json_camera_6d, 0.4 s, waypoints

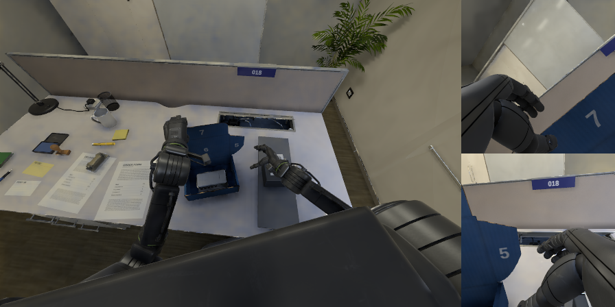R 100 15 638, -69 13 72, 27 -87 42, 80, tips 13 -7 104, 18 85 105, 3 86 105, -10 86 102, -23 85 87. L -152 -75 516, -11 -8 99, 13 99 10, 33, tips 13 -16 105, 17 -62 105, 4 -62 105, -10 -63 102, -23 -64 91. Base. Camera 1459, 0 -55 -83
{"right": {"position": [0.100, 0.015, 0.638], "rotation": [-0.677, -0.477, -0.560, 0.266, -0.869, 0.417], "gripper": 0.080, "thumb": [0.013, -0.007, 0.104], "index": [0.018, 0.085, 0.105], "middle": [0.003, 0.086, 0.105], "ring": [-0.010, 0.086, 0.102], "little": [-0.023, 0.085, 0.087]}, "left": {"position": [-0.152, -0.075, 0.516], "rotation": [0.986, -0.137, 0.095, 0.128, 0.987, 0.098], "gripper": 0.033, "thumb": [0.013, -0.016, 0.105], "index": [0.017, -0.062, 0.105], "middle": [0.004, -0.062, 0.105], "ring": [-0.010, -0.063, 0.102], "little": [-0.023, -0.064, 0.091]}, "base": [0.000, 0.000, 0.000]}

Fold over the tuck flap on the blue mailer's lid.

{"right": {"position": [0.090, -0.055, 0.647], "rotation": [-0.441, -0.641, -0.629, 0.404, -0.767, 0.498], "gripper": 0.081, "thumb": [0.013, -0.007, 0.104], "index": [0.018, 0.085, 0.105], "middle": [0.003, 0.086, 0.105], "ring": [-0.010, 0.086, 0.102], "little": [-0.023, 0.085, 0.087]}, "left": {"position": [-0.151, -0.081, 0.530], "rotation": [0.983, -0.154, 0.104, 0.142, 0.984, 0.111], "gripper": 0.033, "thumb": [0.013, -0.016, 0.104], "index": [0.017, -0.062, 0.105], "middle": [0.004, -0.062, 0.105], "ring": [-0.010, -0.062, 0.102], "little": [-0.023, -0.064, 0.091]}, "base": [0.000, 0.000, 0.000]}
